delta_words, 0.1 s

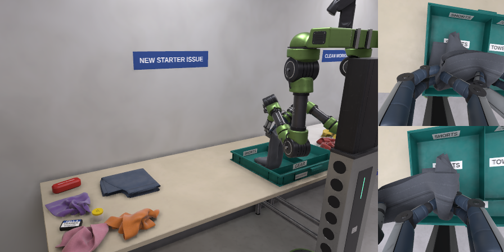R 607 546 1725, -22 96 19, 84 9 54, 1, tips 0 -8 141, 12 9 144, -12 11 144. L 517 520 1672, -9 96 27, 87 -6 50, 0, tips 0 6 140, 12 -10 144, -12 -10 144. Base. Camera 815, 0 28 96, 100 0 0

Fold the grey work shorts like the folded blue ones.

R left 17 up 37 away 27 tipaway 5 tipleft 3 close 1t500523486i500480490m500479490 L left 16 up 38 away 26 tipaway 5 tipleft 3t500479488i500520491m500520490 B500500500
